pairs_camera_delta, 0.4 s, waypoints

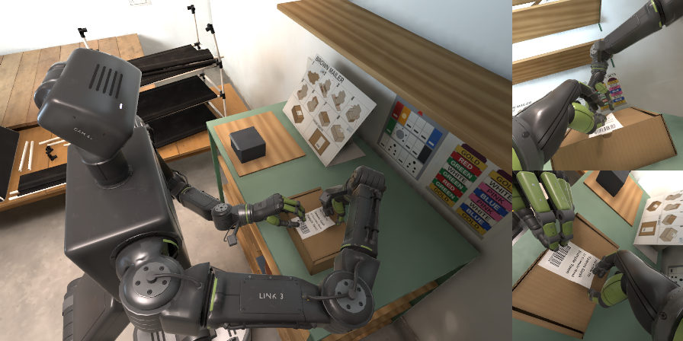R 238 143 857, 10 83 54, -31 -49 81, 32, tips 15 24 124, 23 71 125, 7 71 126, -10 40 66, -22 39 59. L 124 147 825, 88 40 25, -47 75 46, 16, tips 15 -31 124, 24 -63 125, 6 -62 125, -10 -40 66, -21 -39 59. Base. Camera 1611, -1 -68 -74

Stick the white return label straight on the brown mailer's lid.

R: position x=+1 y=+8 z=+2 rotation rx=-1.5 ry=+0.3 rz=+0.0 grip=+3 thumb thumb_x=+0 thumb_y=+0 thumb_z=+0 index index_x=+1 index_y=+6 index_z=+3 middle middle_x=+0 middle_y=+0 middle_z=+0 ring ring_x=+0 ring_y=+0 ring_z=+0 little little_x=+0 little_y=+0 little_z=+0 | L: position x=-21 y=-40 z=+14 rotation rx=+0.0 ry=-0.1 rz=+0.1 grip=+23 thumb thumb_x=+0 thumb_y=+12 thumb_z=+0 index index_x=+0 index_y=-12 index_z=+0 middle middle_x=+0 middle_y=-12 middle_z=+0 ring ring_x=+0 ring_y=+0 ring_z=+0 little little_x=+0 little_y=+0 little_z=+0 | base forward=+0 left=+0 turn_left=+0.0
